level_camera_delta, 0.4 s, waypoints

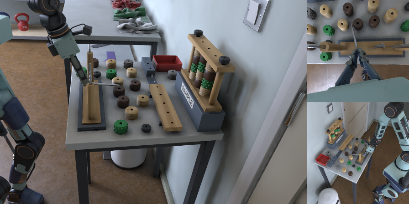R -190 470 783, 33 93 15, 43 -1 -90, 7. Camera 541, 6 57 82, 99 -11 0

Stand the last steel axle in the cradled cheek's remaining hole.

R497486502500501505493
